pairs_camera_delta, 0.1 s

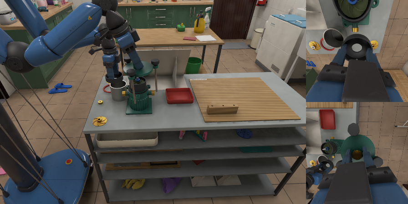R -56 -146 695, 39 68 62, 24 58 -78, 36. L -204 -140 974, 3 81 59, -17 59 -79, 61. Base. Camera 682, -1 -80 -59

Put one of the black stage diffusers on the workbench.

R: position x=+0 y=-1 z=-1 rotation rx=+0.0 ry=+0.0 rz=-0.1 grip=-36 | L: position x=-19 y=+41 z=+25 rotation rx=+0.0 ry=+0.3 rz=+0.5 grip=+3 | base forward=+0 left=+0 turn_left=+0.0
